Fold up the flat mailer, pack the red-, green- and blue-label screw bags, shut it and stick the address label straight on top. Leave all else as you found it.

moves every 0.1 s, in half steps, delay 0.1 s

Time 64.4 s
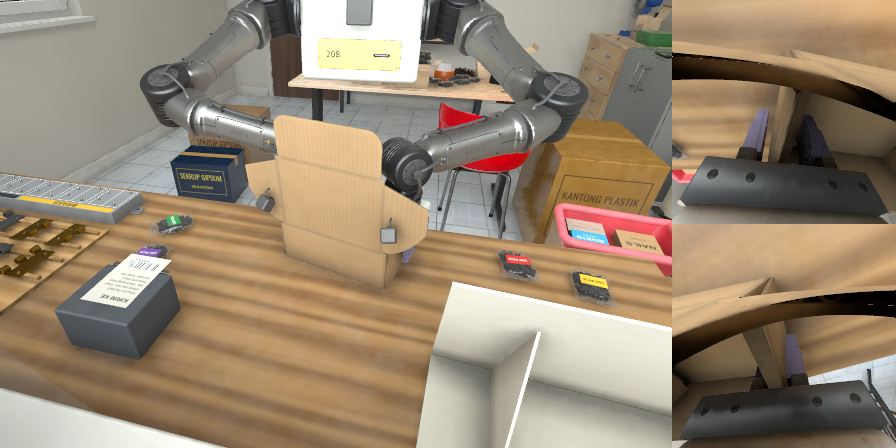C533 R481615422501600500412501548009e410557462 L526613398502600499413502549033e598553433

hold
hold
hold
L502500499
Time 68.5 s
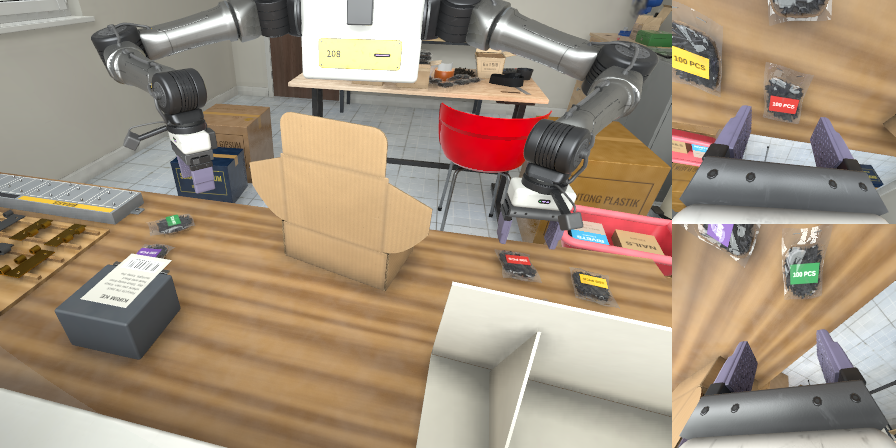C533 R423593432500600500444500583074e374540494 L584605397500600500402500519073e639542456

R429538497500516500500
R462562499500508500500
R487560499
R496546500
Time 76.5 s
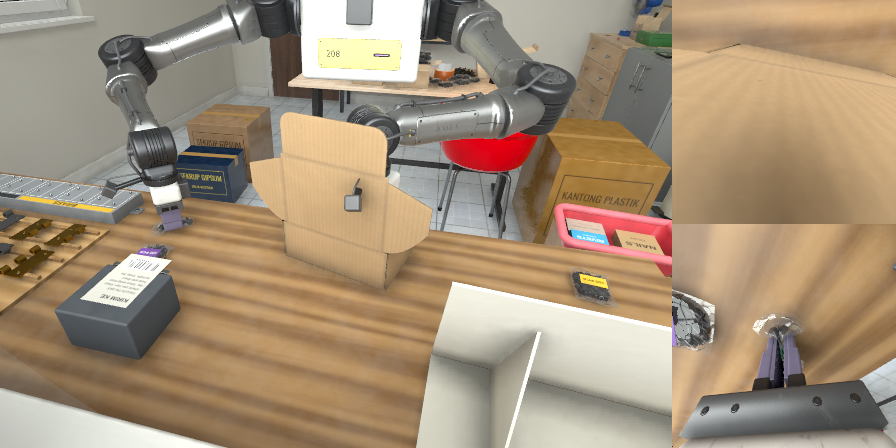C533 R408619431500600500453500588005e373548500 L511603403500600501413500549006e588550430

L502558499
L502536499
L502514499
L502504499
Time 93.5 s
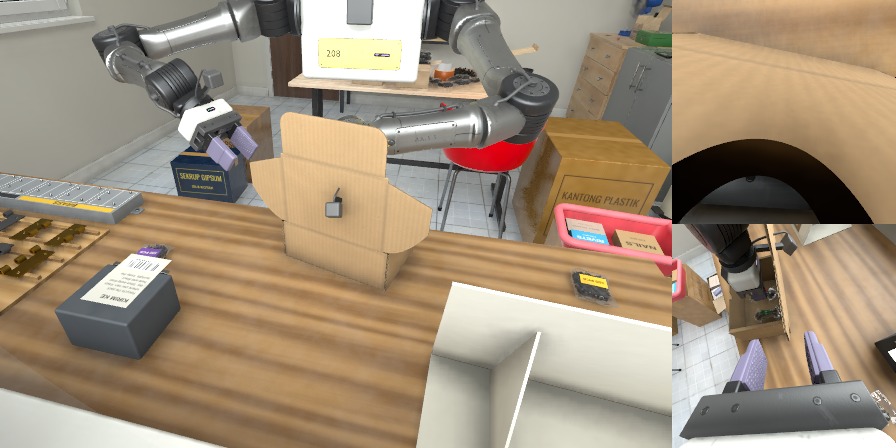C533 R455573417569561461450501413048e372541499 L504609408500600500413500549006e582553430

L499536498
L501516497
L502504499
hold
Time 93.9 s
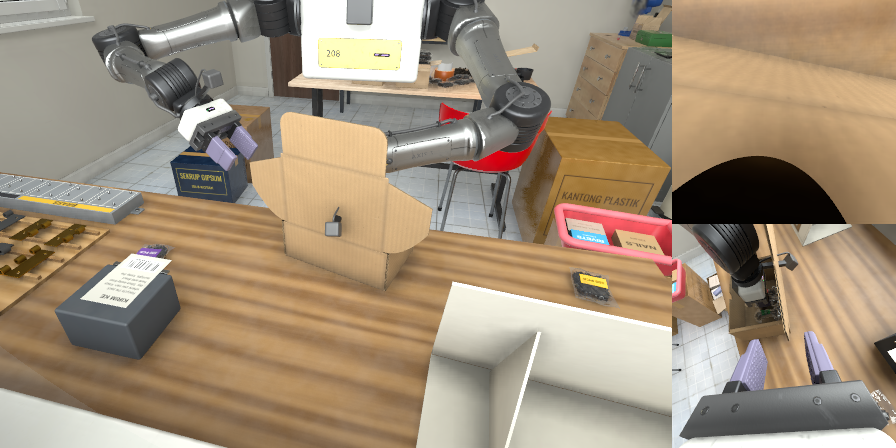C533 R455573417569561461450501413048e372541499 L504616408500600500413499549006e581558432

hold
L500498500
hold
hold
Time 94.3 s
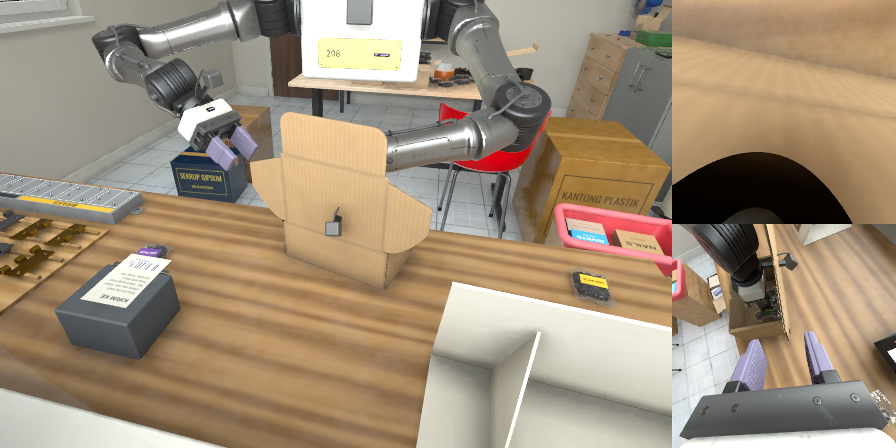C533 R455573417569561461450501413048e372541499 L504616408499600500413499549006e581558432

L500498500499500498534
hold
hold
L500494500
L500480500e504484494
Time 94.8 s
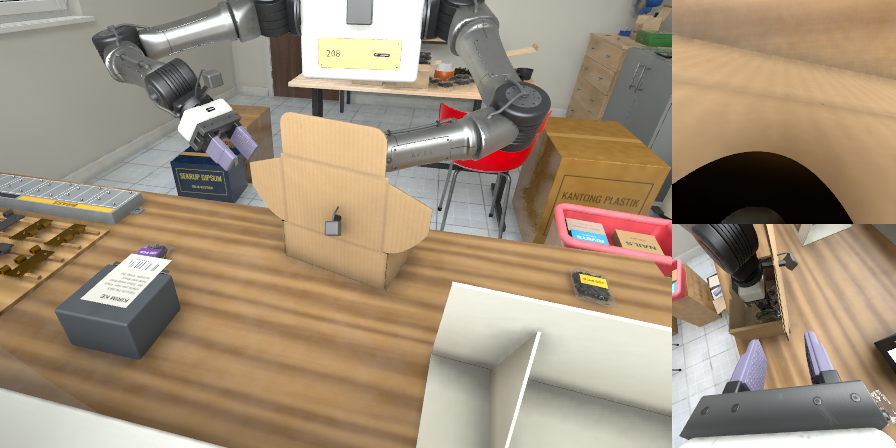C533 R454573417569561461450501413048e372541499 L504616408500600500413500549018e581557432

L502458499
L504420498500502500500
L506392495500506500500
L525390487500520500500
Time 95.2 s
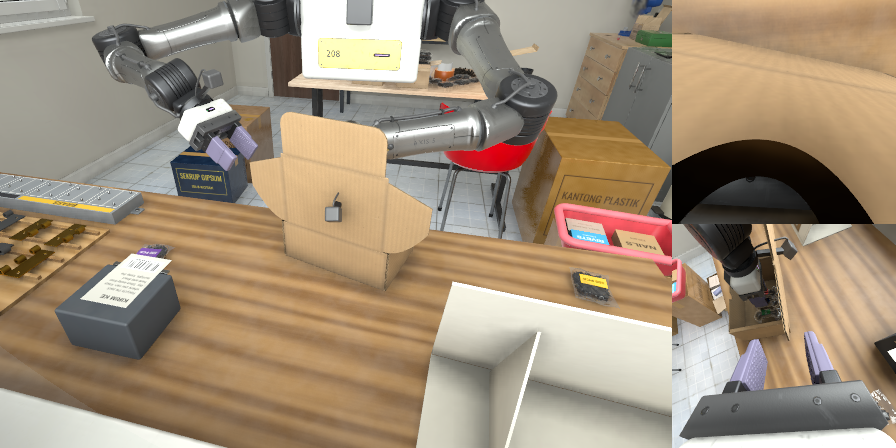C533 R454573417569561461450501413048e372541499 L504606408500600500413500550040e583552430

L548404476502538499500
L576422464502560499500e563440498
L595434453500578500500
L604440449500584500500
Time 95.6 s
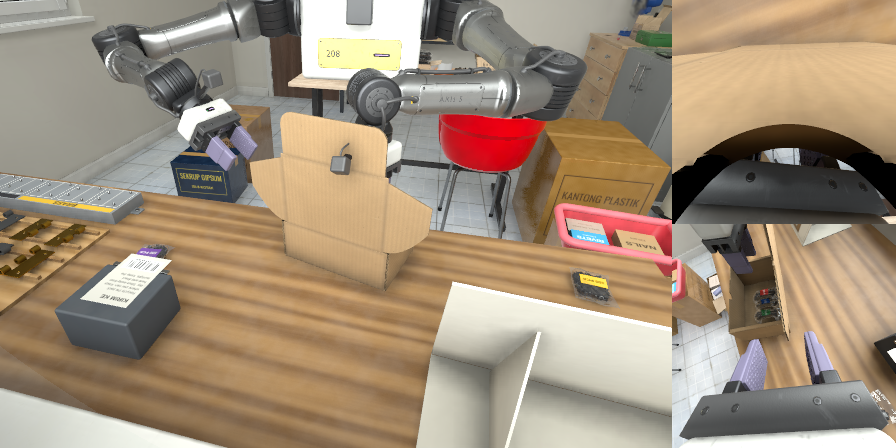C533 R454573417569561461450501413048e372541499 L514585403500600500430500571040e592540428

L602444448500586500500
L586448442502586499500
L565450434502586499500
L523460420500586500500
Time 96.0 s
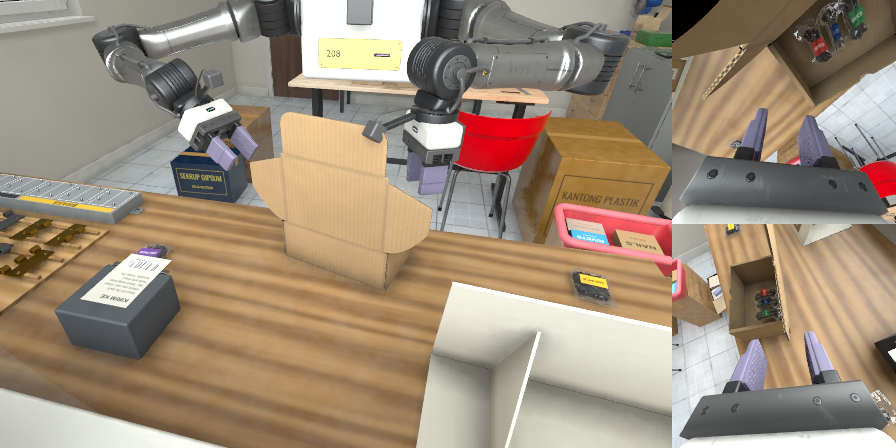C533 R455573417569561461450501413048e372541499 L535573392500600500486500599040e606531431

L487472412500582500500
L471482425499564498500
L473490451499542498500
L487496475499520498500
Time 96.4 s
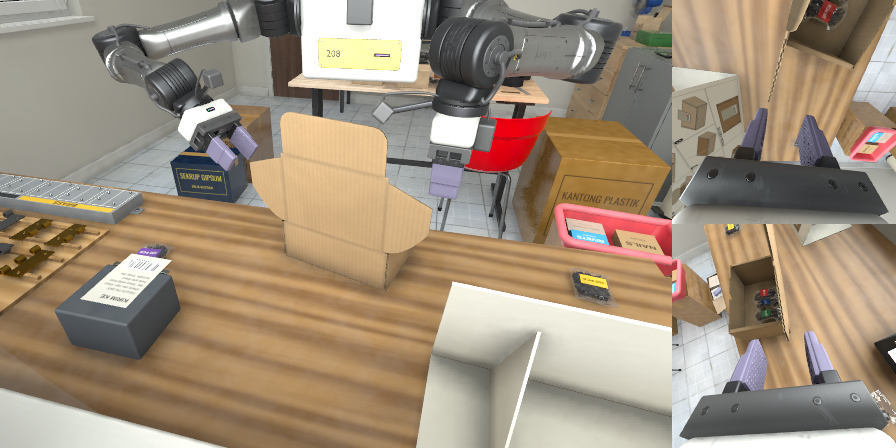C533 R454573416569561461450501413048e372541499 L536566375500600501541499591040e597527428

Le490494498
hold
hold
hold
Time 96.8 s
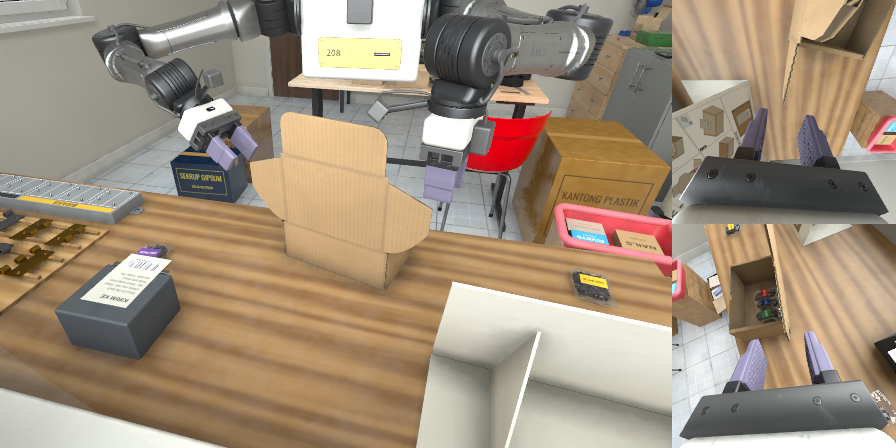C533 R455573417569561461450501413048e372541499 L535565372501600501549499587040e594525427

hold
hold
R505504498500500500492 L496510502
R510510493 L491520504
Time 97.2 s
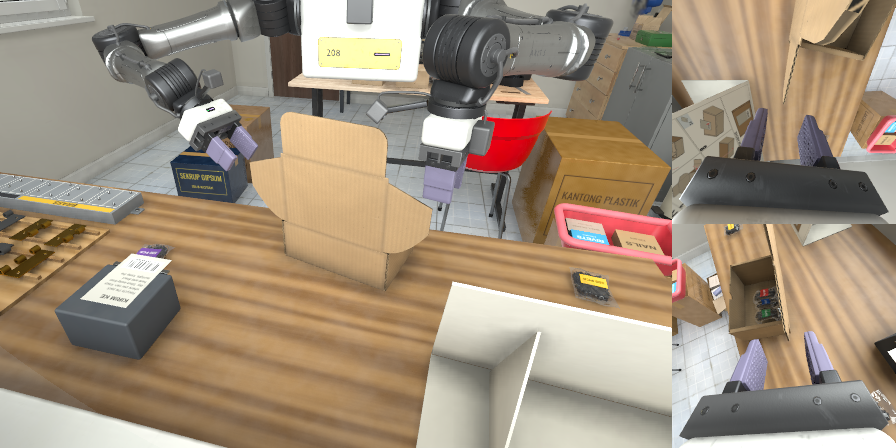C533 R455573417569561461450501413048e372541499 L534566372501600501549499587040e594525427

R520518487501498497500 L485532507
R528524483 L484540507503500501500
R527524481 L484544507
R524522485502500499500 L485540507502500499500
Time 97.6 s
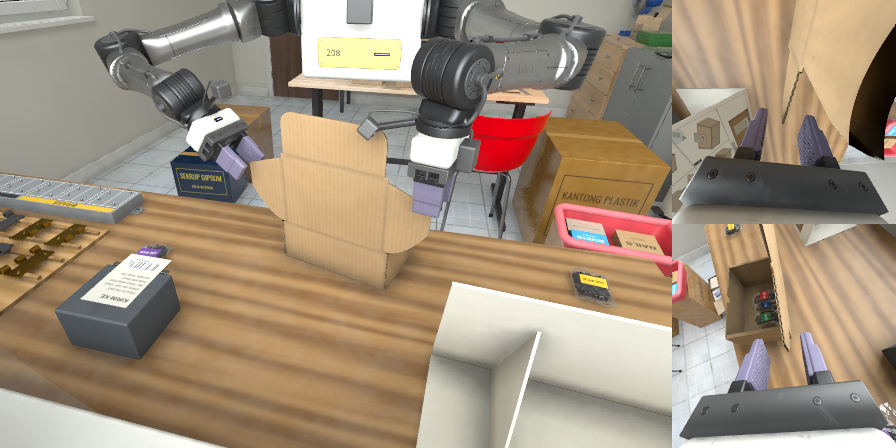C533 R459577414570560462451502413040e374544495 L531573373500600502549498587040e592529427

R517516488 L487528506
R510510493 L493516503
L496506502
hold
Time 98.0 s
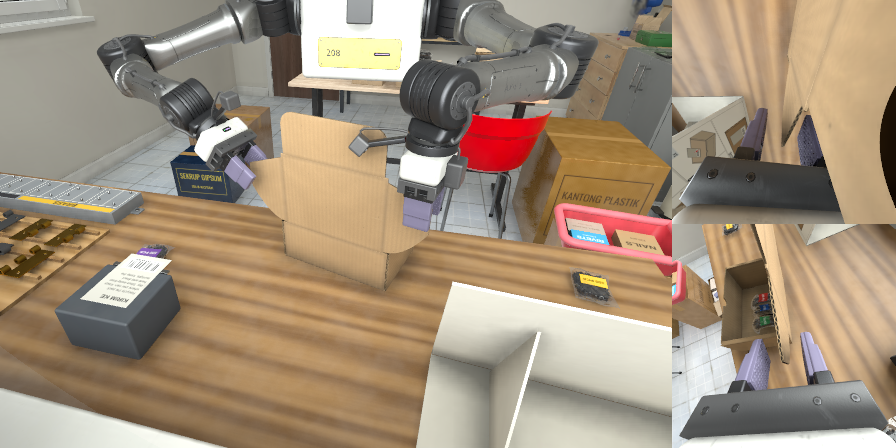C533 R462580412570560462451503413040e377546491 L529578374501600502549498587040e590532427

hold
hold
R500500500500498500500
R500500500500498500460 L500500500500500500460
hold
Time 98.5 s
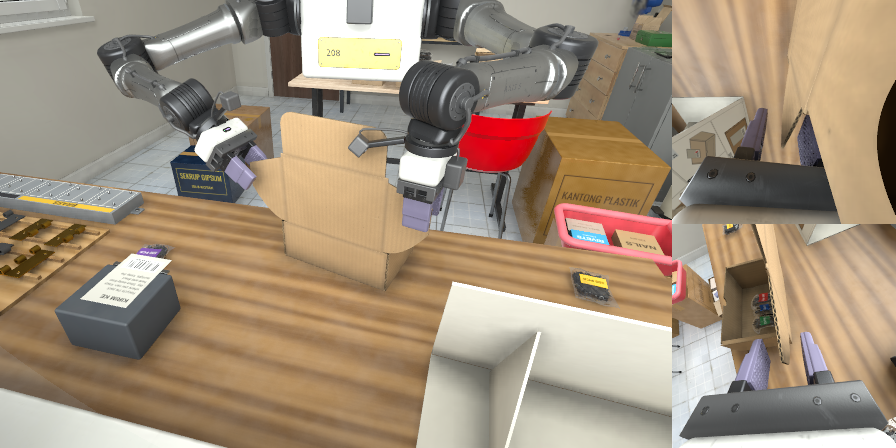C533 R462580412571560463452503413040e377546491 L529578374501600502549498587040e590532427

hold
hold
hold
hold
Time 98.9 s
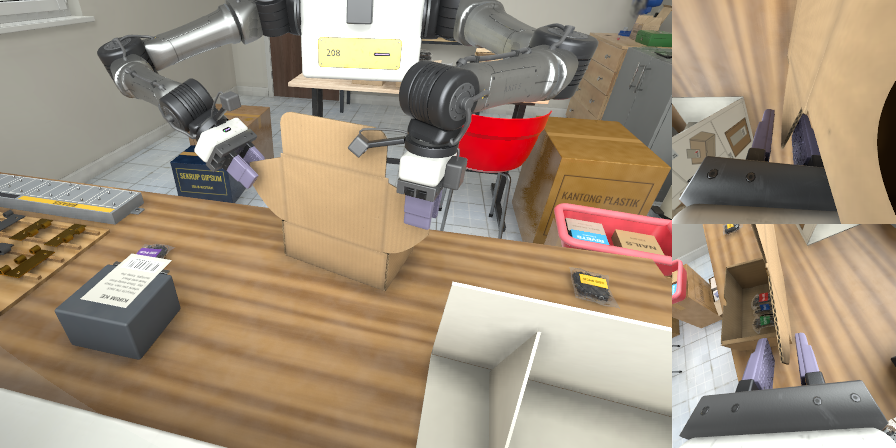C533 R462580412571560463452503413024e377546491 L529578374501600502549498587021e590532427

hold
hold
hold
hold
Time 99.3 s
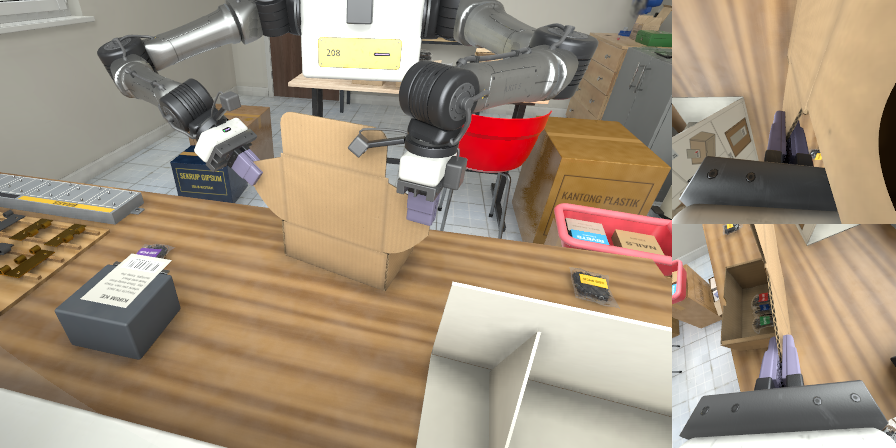C533 R462580411571560463451503413002e377546491 L529578374501600502549498587002e590532427

R503500501500502500500 L500500500500498500500
R504500505501514502500 L502500505500486500500e510494502
R509500511499528503500e492486506 L506500513500472500500
R514502516499536503500 L506500519498462501500
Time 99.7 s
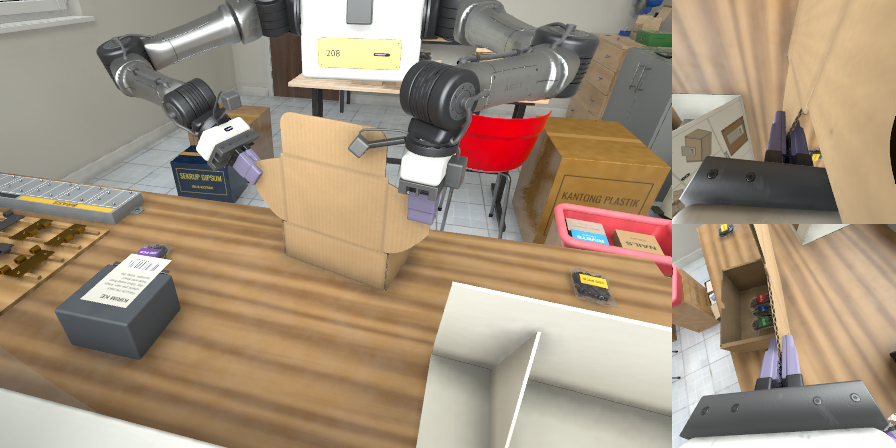C533 R463580412567560457445503417002e377546491 L529578375501600502543498590002e591532427

R518502516501540502500 L506500524498456501500
R521502517501544502500e514556507 L506500524500454500500
R525502517501554502500e530578498 L504500529500446500500
R529502516499564503500 L502500534498436501500
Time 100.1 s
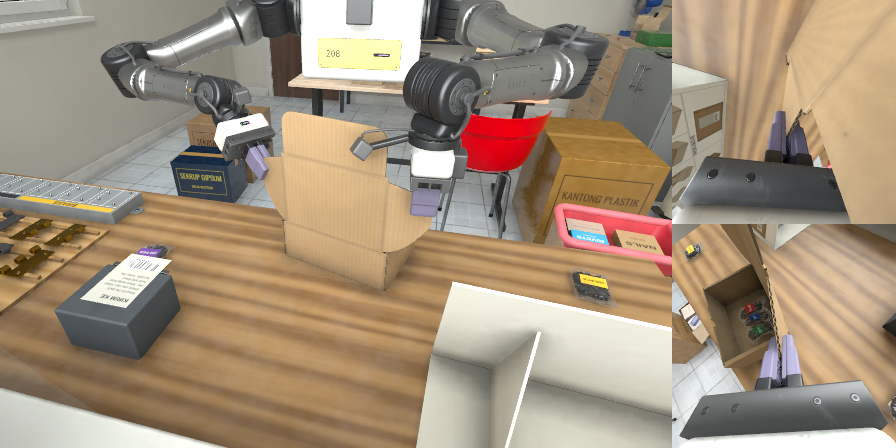C533 R466580416550561438422501438002e377550494 L531578380500600501512499599002e596532428

R534502511499568503500 L498500536500430500500
R534502507500570500500 L493500534500430500500
R534502502500568500500 L488500532500432500500e505502502
R535502500500568500500 L483500530502432499500
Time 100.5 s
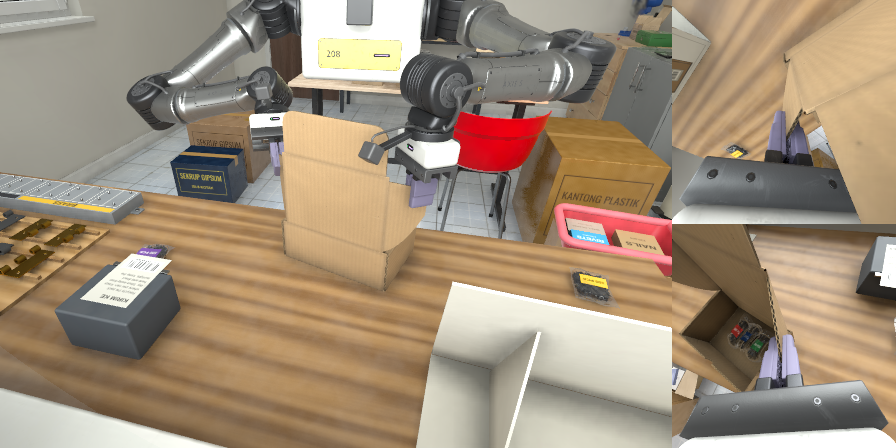C533 R472580419512560421401500485002e390567487 L530578387499600499462500592002e600535429

R535502495500568500500e617548434 L479500527502430499500
R534502493500566500500e617536439 L478500525500432500500
R525502493500548500500e587522459 L482500519500450500500
R522500495498528501500e568532489 L489500509501470502500
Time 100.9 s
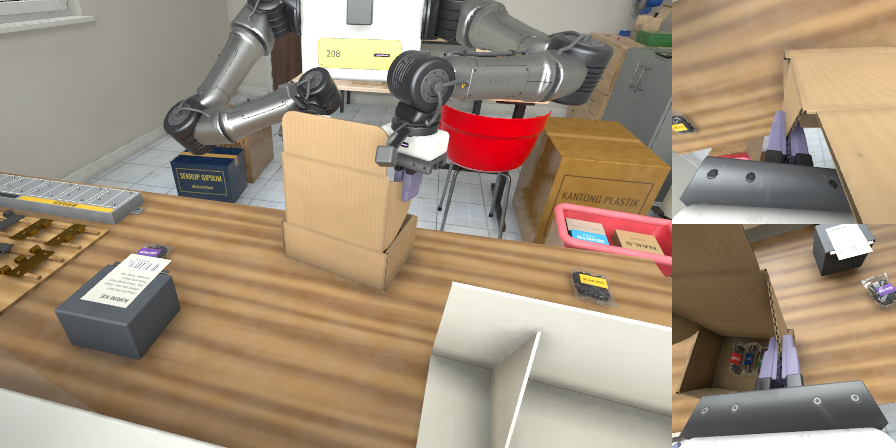C533 R479580418473559424406500534002e414578474 L526579393500600499422500563002e599535429

R518498496497516499500e593588542 L490500507501482502500
R510502498498516501500e612610570 L493502508499484503500
R507506501498518501500e595578556 L493502510497484503500
R506504499498518501500e571542532 L493502508497484503500
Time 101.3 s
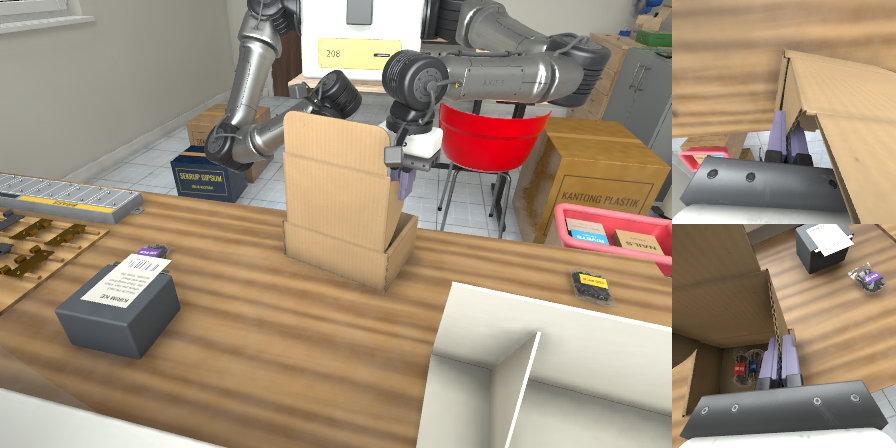C533 R481580417461558428412500548002e433593479 L524579394499600499413500550002e598536429

R506506499496516502500e564532526 L490504507497484503500
R510516508482514508500e548536544 L498514516482486513500
R518526520464512518500e530542563 L508528527465490520500
R518534529456504524500e513542578 L517536532456498524500
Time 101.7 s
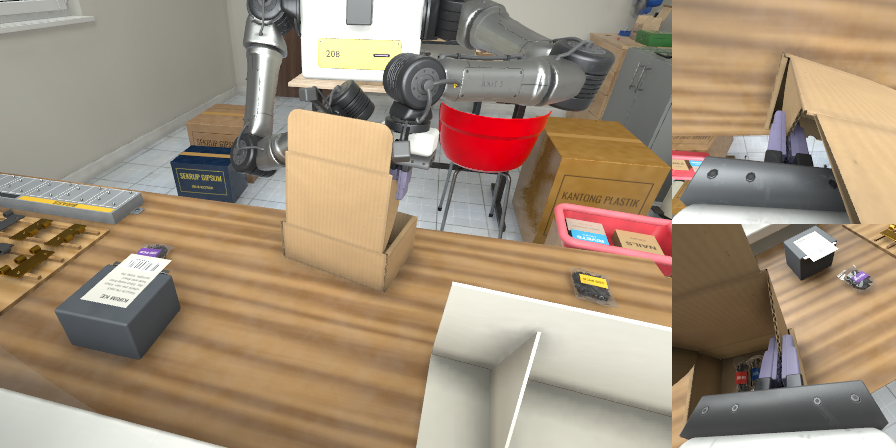C533 R483582418450548428418502557002e446601487 L523581396493599488408499540002e601538430

R513536529457496526500e497540582 L519538529454504525500
R505534526466486526500e478528573 L518536520460512518500
R500528520474484525500e460514548 L516530511466516511500
R499516512485488515500 L509518505480512505500
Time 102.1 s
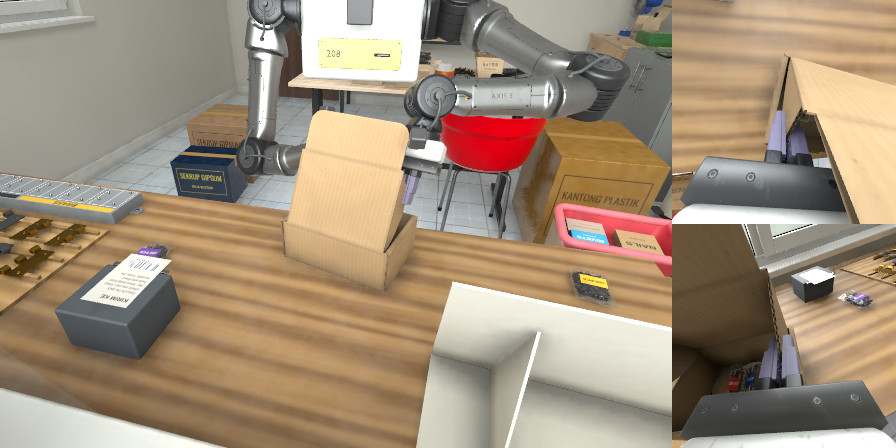C533 R486589424449514415415502552002e445609503 L527588402477587458411498545002e616545439

hold
hold
R502500499500500500500
hold
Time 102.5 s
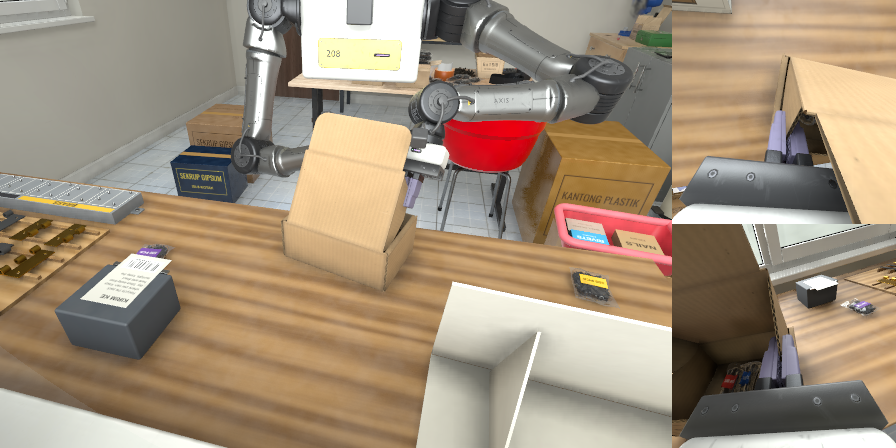C533 R485590425451509413413501549002e441609506 L528589402474585454412500548002e620547442

L500502500500500500540
L500500500500500500540
L500500500500500500540
L500498500500500500540
L501498502500500500540
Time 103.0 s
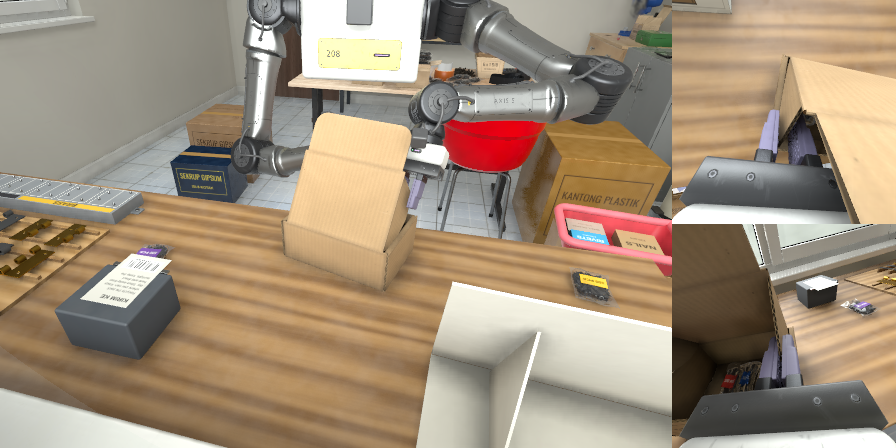C533 R485590425451509413413501549002e441609505 L528589402474585453412500548020e620547442

L503494503503500501540
L505486506502500499540
L514462511503506497533
L525442513505520491500
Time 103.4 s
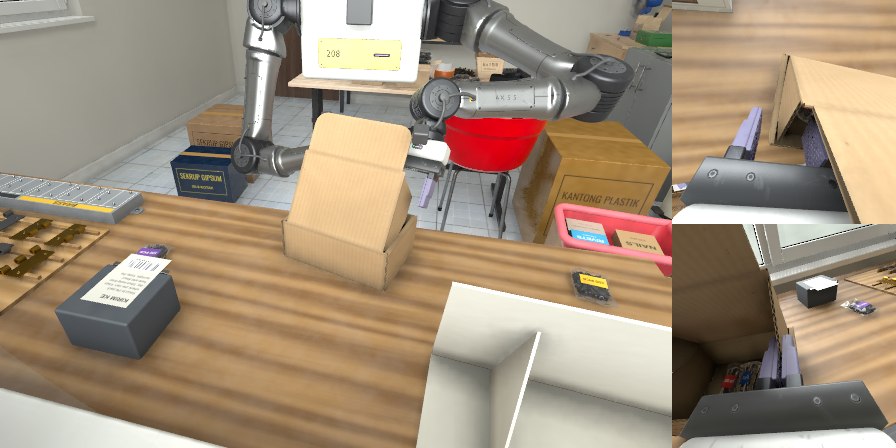C533 R485590425451509413413501549002e441609505 L529587404474585455413499549056e620546442

L540438495507546482500
L551444477509572472500e531422506
L545444464509586467500e514420496
L535442460509590467500
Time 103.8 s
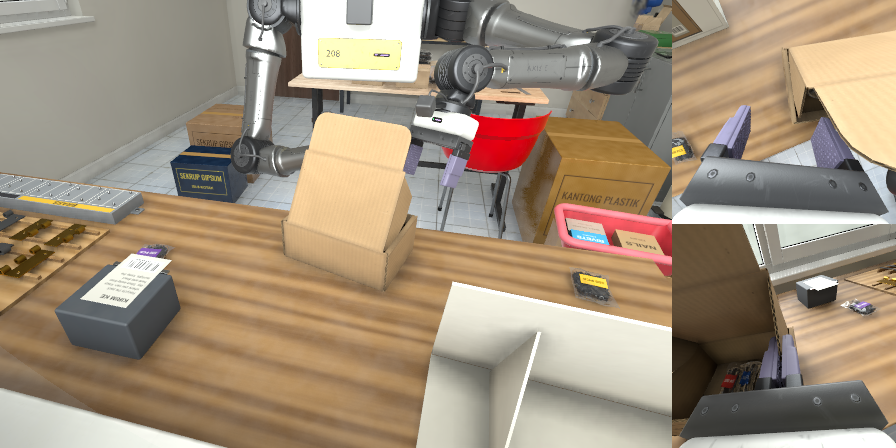C533 R485590425451509413413500549002e441609505 L538574402473592470439508579075e627534443

L510442458509594465500
L485438456509596465500
L460440459509592465500
L442444464508584468500e392446450
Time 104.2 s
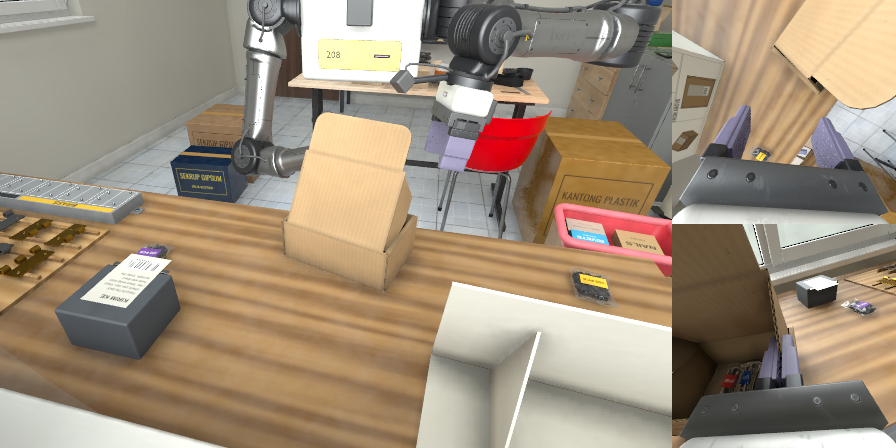C533 R485590425451509413413500549002e441610505 L538561392484598492506509599075e619523437

L425458485506566475500e394448460
L411472511503544483500
L408492539500522491500
L413504554
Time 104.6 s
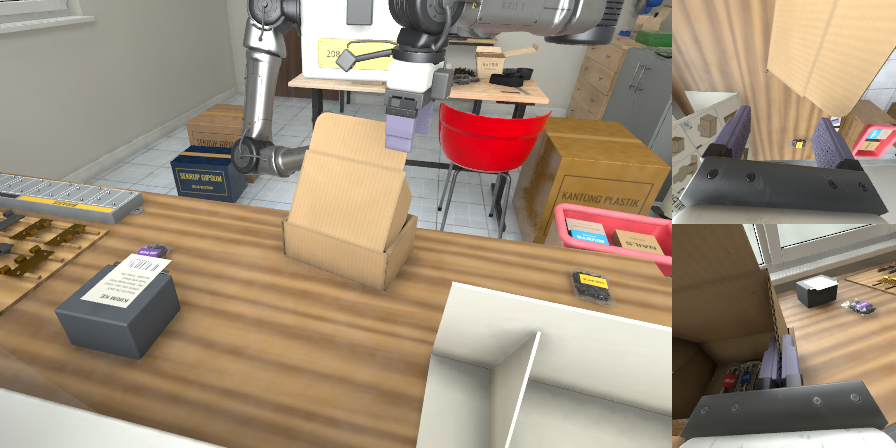C533 R485590425451509413413500549002e441609505 L521553391499600500548500588075e597513428

L448520556
L492532552
L521546543e536518506
L523554536
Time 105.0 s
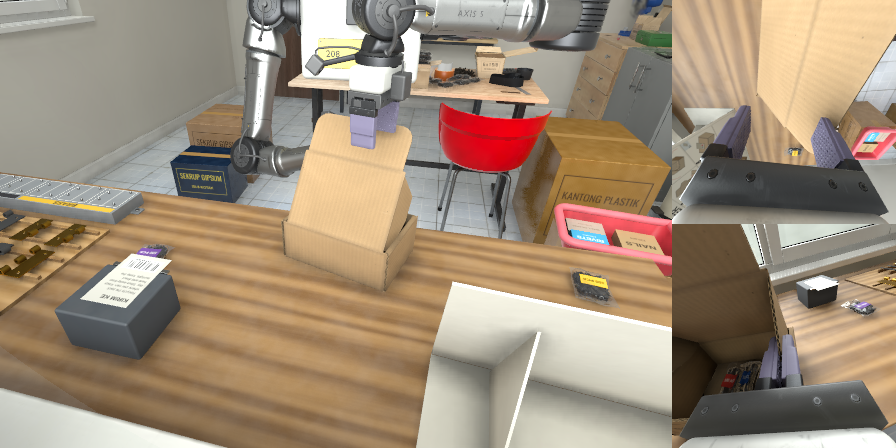C533 R485590425451509413413500549002e441609505 L513558403500600500548501588075e591515426

L515566524
L507572510
L498572496507500497500
L493568485515500493500
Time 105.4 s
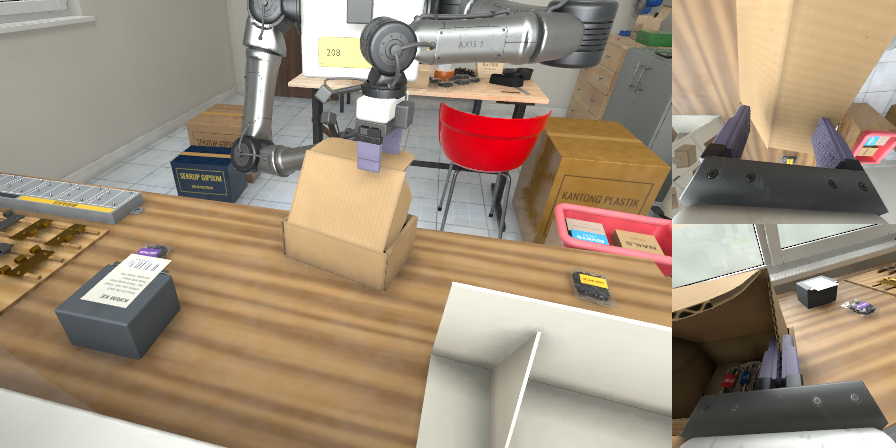C533 R485590425451508413413500549002e441608506 L516571407500600501548499588076e595521427

L488560479519500489500
L487550475523500488500
L490532483516500491500
L497516493
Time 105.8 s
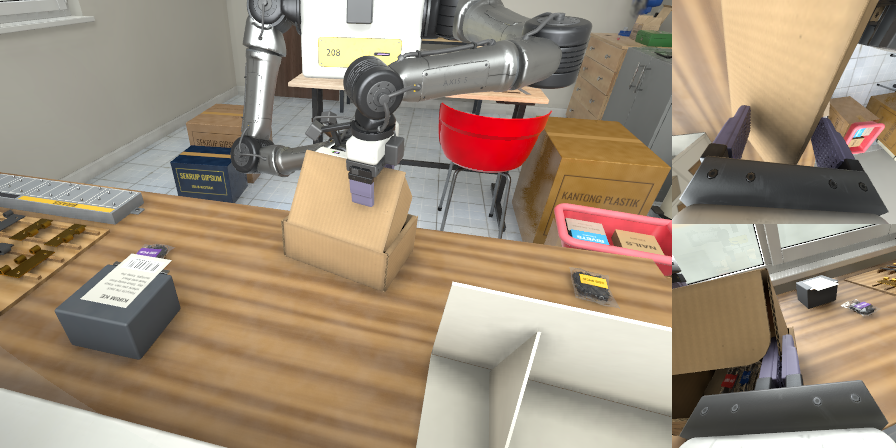C533 R485590425451508413413500549002e441608506 L513582403509598517548481586077e586528425

L499508498500500500500
hold
hold
R500500500502500499511
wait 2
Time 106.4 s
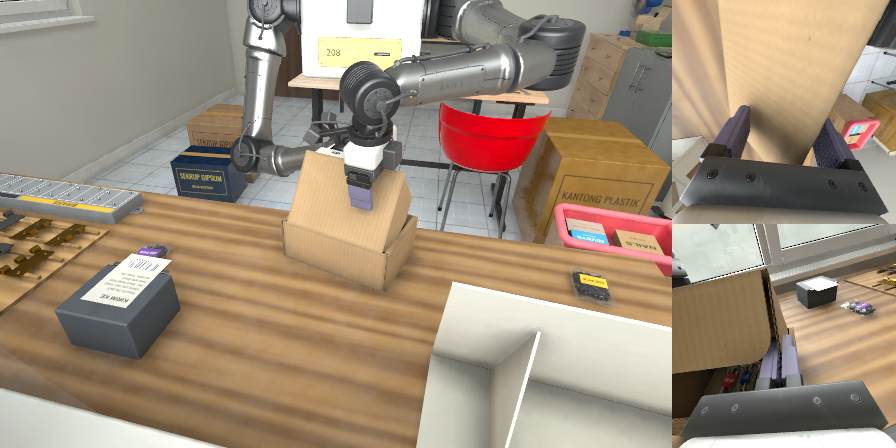C533 R485590425451508413413500549002e441608506 L513582403510598518548479585076e584529425

hold
R502498499499500498500
hold
hold
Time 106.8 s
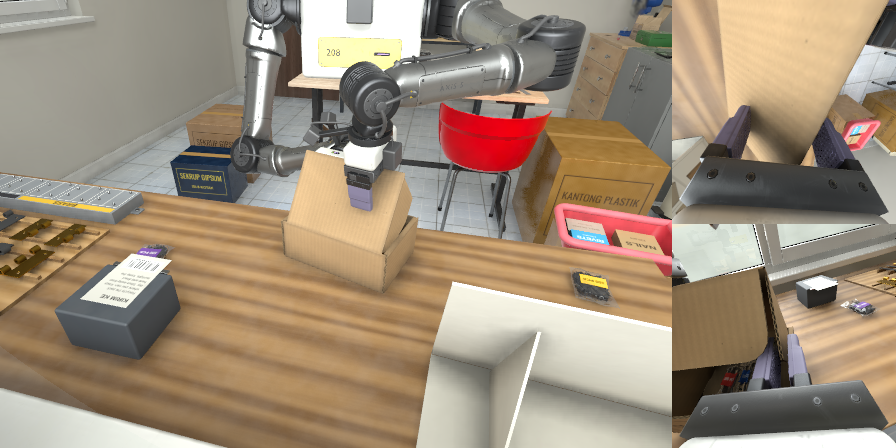C533 R485590425451508413413500549012e441609506 L513583403510598518548479585076e584529425

R507498510
R515496528
R526494552 L502510499495498502500
R530494572e517516532 L504514500487500506500
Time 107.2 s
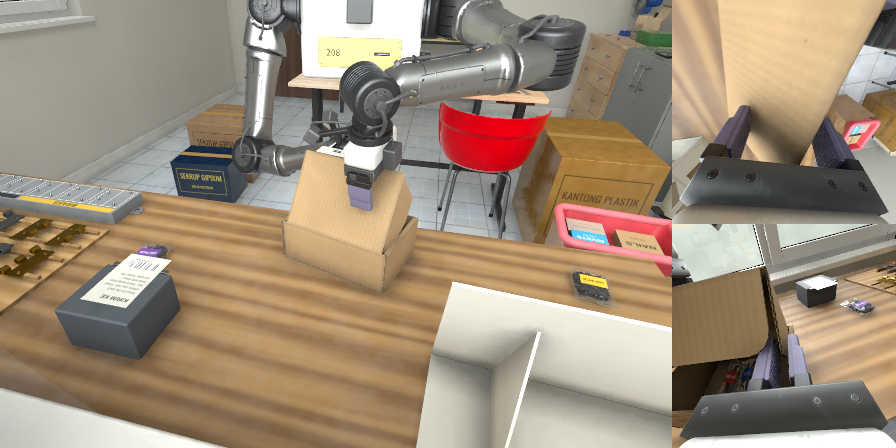C533 R487590427451508413413501549013e442609507 L513583403509598518548479585076e584529425

R500496572502500504500e490514535 L509520505481500511500e533500505
R455494557502498505500e449504538 L510528508473500514500
R418488517511494519500e412486520 L508532507468500517500
R400482472519488538500e388466491 L508534507469500518500
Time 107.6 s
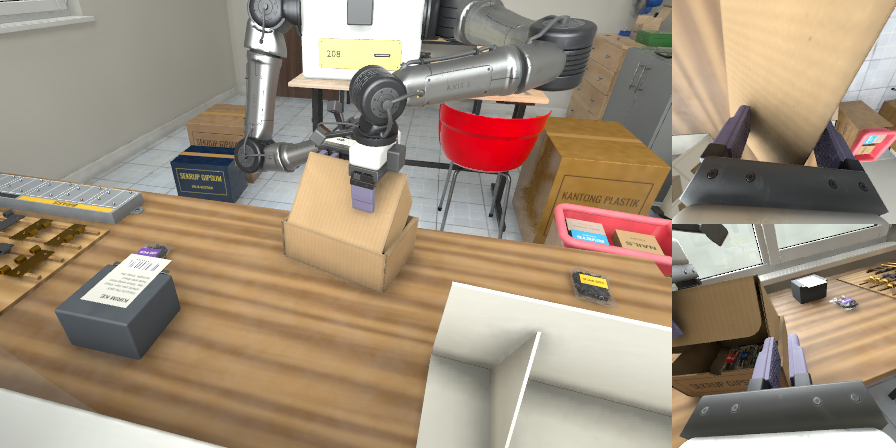C533 R486589441452509413412499548013e439612515 L514586404502600505549494587076e590529426

R397480441525482550500e378450472 L507534506471498518500
R398484429529480555500e376436468 L505534506471498518500
R403494425532478556500e383426469 L505528506
R408506421532478558500e393420471 L506518508504500498500
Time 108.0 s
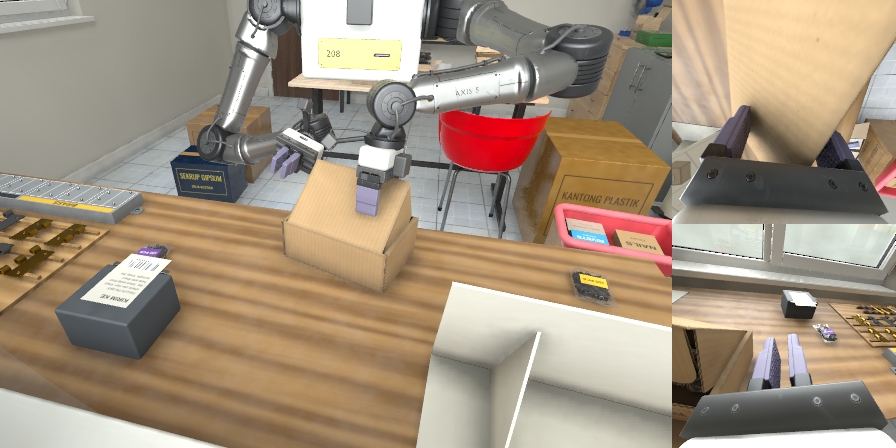C533 R465585431460509409414462534013e414602511 L516592406490598481548521585076e600533429

R411516413531478559500e406418472 L506512508525500487500
R413524409531476560500e422418472 L506508508539500478500
R416528410533476560500e435422472 L506518508544500476500
R416530410533476560500e449426470 L504530509544498476500
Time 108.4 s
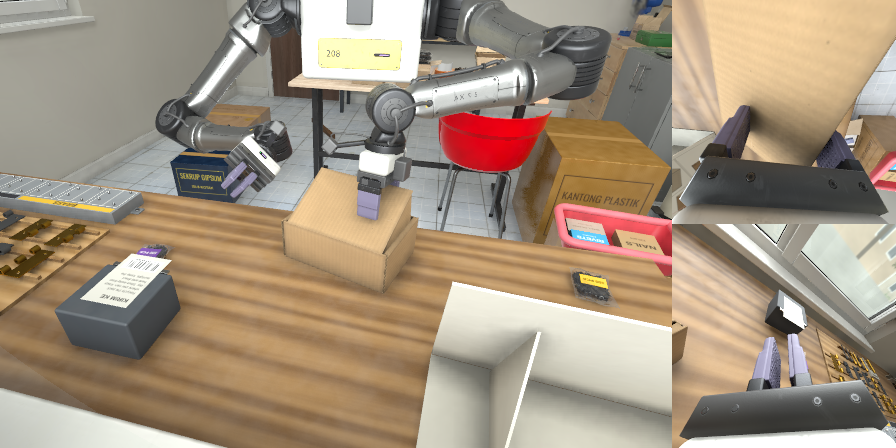C533 R446588413470515406437423507013e393584504 L517594408496600493549508587076e597532428

R420530413533478560500e464432468 L503532507532498483500
R421528417532478558500e476440465 L503534507520498491500
R438524436525482546500e484454470 L506534508
R459518462518488529500
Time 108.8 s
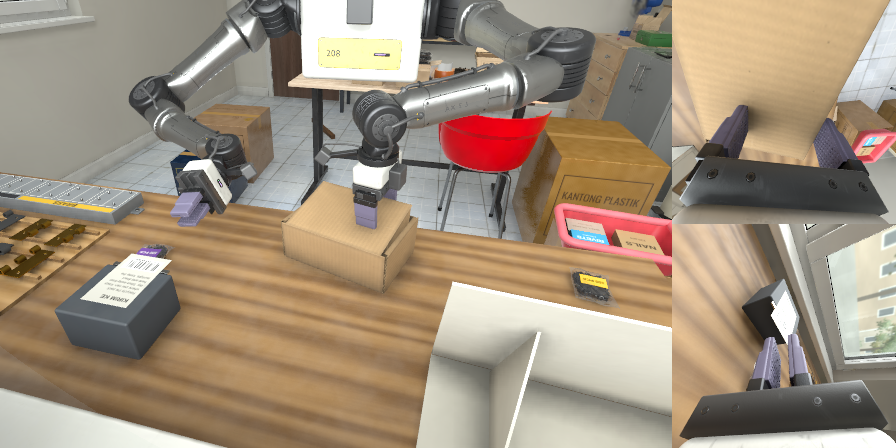C533 R428594393476526406477405479013e385569498 L517596408506599510549489586081e590533427

R481510482509494516500 L503498507
L503468503
R502502499 L510444489496500502500
L519432469484500509500
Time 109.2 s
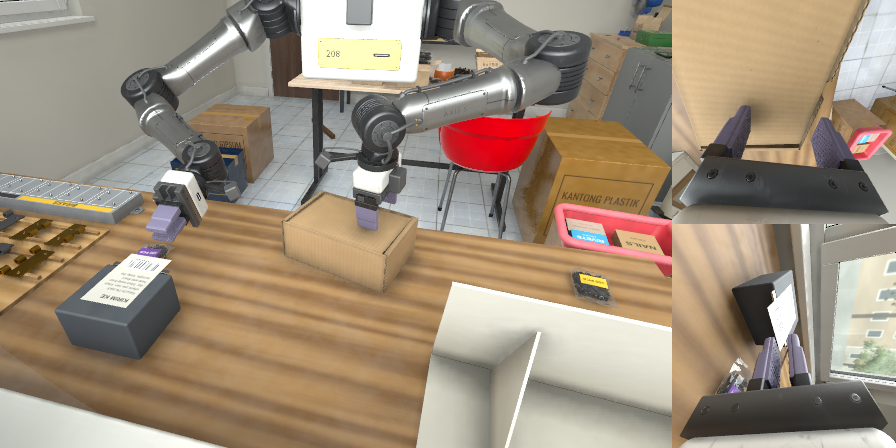C533 R421596388477530407493405471013e384565495 L517596409507599514548484586075e590534427

L531452442481500511500
L543484415483500510500
L540504418488500508500
L528506441491500504500e510496502
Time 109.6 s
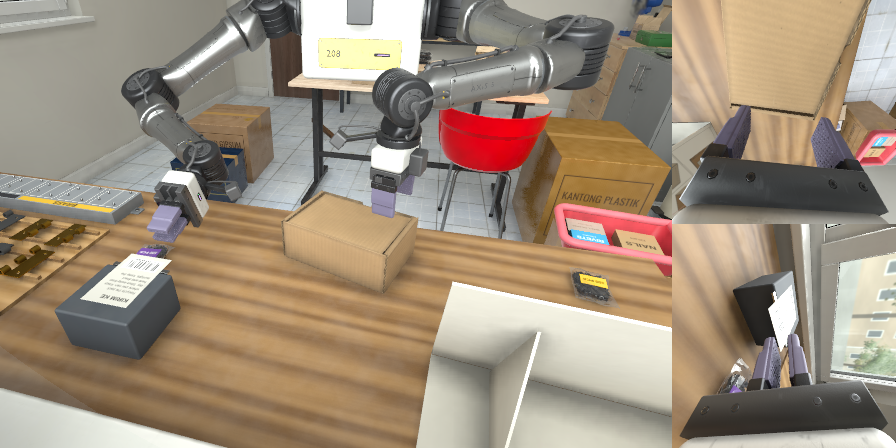C533 R422596388477530407493405471013e384565495 L523586397500600502549498587075e598529428

L515504469
L506502489
hold
hold
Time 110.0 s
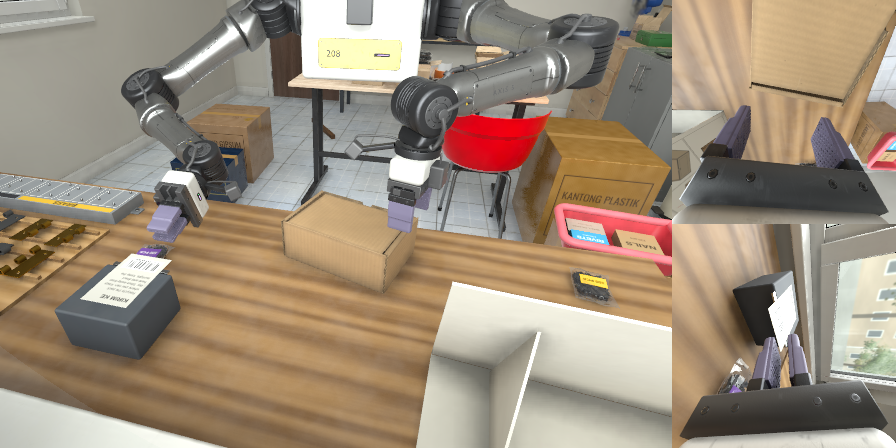C533 R422596388477530407493405471013e384565495 L528587389499600498549502587075e599528428

R499504492500500500515 L497498497500502500460
R496506482 L496498495500502500460
R494510472503500501500 L497498497500502500460
R493514464
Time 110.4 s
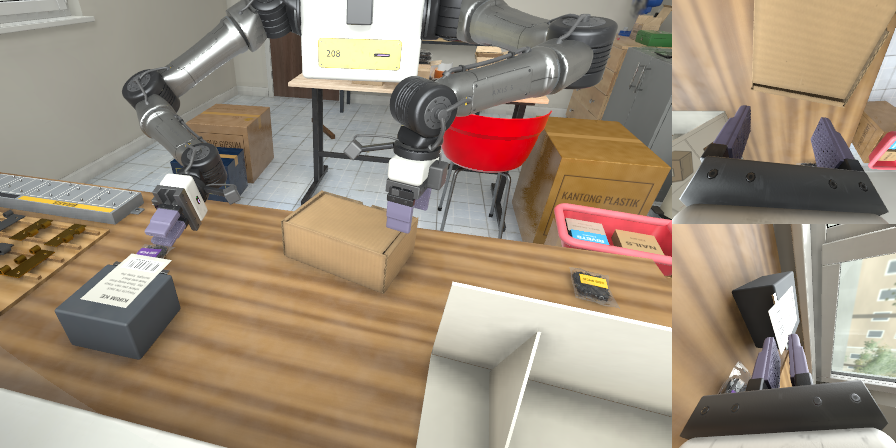C533 R421597385477530407493405471019e385566494 L527587388499600498550502587075e599528428

R493516464
R492514467 L500500500500500500461
R494510476
R495504485
